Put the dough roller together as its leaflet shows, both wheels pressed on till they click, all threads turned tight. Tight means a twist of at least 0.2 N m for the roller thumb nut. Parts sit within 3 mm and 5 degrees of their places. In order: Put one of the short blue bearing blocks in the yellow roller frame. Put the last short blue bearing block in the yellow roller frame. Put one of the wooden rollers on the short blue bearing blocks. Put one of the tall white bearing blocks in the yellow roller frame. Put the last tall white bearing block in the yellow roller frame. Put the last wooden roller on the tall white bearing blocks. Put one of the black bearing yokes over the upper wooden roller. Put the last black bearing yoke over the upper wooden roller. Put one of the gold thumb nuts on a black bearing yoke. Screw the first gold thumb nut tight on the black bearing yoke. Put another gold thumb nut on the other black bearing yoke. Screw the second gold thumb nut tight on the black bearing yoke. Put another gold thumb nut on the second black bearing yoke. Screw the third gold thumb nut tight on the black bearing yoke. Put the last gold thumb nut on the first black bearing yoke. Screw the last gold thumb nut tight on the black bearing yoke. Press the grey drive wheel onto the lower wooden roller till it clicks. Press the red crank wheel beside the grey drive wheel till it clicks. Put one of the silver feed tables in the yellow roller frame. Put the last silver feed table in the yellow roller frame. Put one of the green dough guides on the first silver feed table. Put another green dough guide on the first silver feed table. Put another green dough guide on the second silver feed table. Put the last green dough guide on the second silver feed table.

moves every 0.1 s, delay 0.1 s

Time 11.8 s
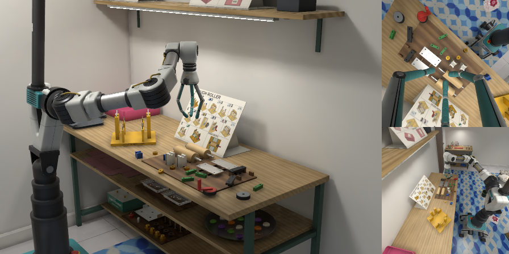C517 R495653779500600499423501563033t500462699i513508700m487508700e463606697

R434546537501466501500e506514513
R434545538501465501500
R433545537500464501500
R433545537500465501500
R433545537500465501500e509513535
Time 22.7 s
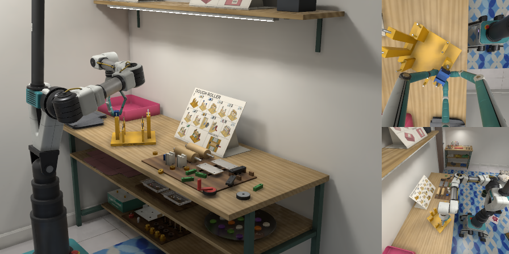C517 R395678884504600500401504490027t500473700i514509699m486509699e431609801

R499534499
R499540499
R499542500
R499543500
R499540500
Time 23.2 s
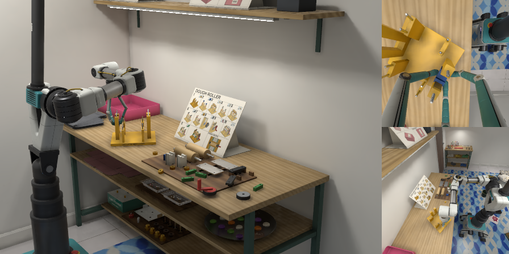C517 R396692884504600499401504490027t500473700i514509699m486509699e432615801

R499533499
R499523500e500511501
R499514499
R499507500
hold
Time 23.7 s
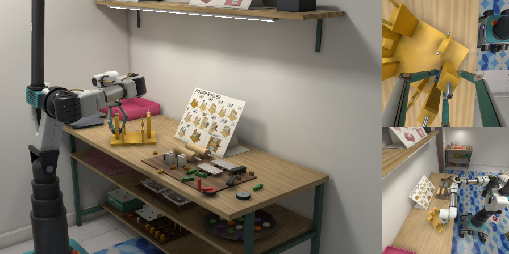C517 R396703884504600499401504490027t500473700i514509699m486509699e433622802

hold
Rt500494500i500499500m500499500
Ri500498500m500498500
Rt500494500i499497500m500497500
Rt500494500
Rt500493500i499496500m501497501
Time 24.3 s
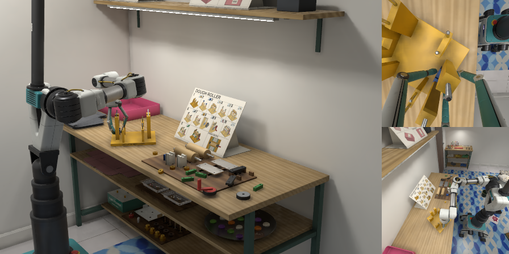C517 R395703884504600500401504490030t500467700i513508700m487508699e433622802

Rt500493500
Rt500496500
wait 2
R499500499
R497498499
R497492499
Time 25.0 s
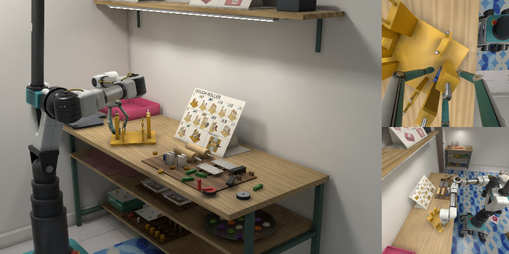C517 R395703884504600500401504490034t500459700i513507700m487507701e433622802

R498483500500501500500
R499466500499502501500i500503500m499503499
R500450500498504502500i501505499m498505499
R501435499496507504500i501506499e493469501
R504427496494509506500t500501500i501501500m500500499e492467501
